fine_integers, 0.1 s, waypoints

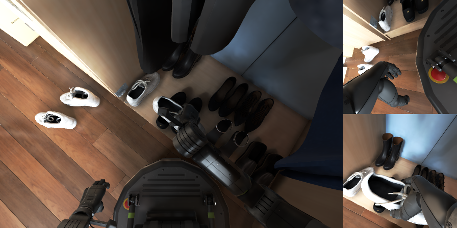R 443 -25 277, 8 38 -92, 80 -58 -17, 66, tips 16 9 125, 21 87 126, 4 91 126, -12 93 122, -28 98 106. L 113 287 170, -33 12 -94, -94 1 33, 63, tips 15 -8 124, 21 -86 125, 4 -86 125, -13 -86 122, -27 -88 110. Base. Head 0 46. Camera 312 0 869, 23 0 -97, 0 -100 0
44288,-2458,27668,-25191,-12298,-3479,6561,1602,852,12494,2105,8733,12570,393,9092,12600,-1233,9333,12227,-2833,9769,10585,11300,28746,16984,20503,-21143,-4770,6301,1512,-803,12434,2096,-8600,12515,378,-8607,12512,-1261,-8649,12184,-2724,-8811,10952,0,0,0,-17,8040

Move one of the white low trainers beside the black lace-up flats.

44287,-2471,27762,-25198,-12301,-3474,5128,1589,4439,11790,2008,6495,12338,411,8179,12453,-1235,8746,12178,-2639,9754,10593,11241,28711,16964,20517,-21157,-4758,6336,1525,-778,12434,2093,-8605,12512,376,-8546,12509,-1257,-8645,12188,-2798,-8957,10925,-7,-4,-1,-17,7940
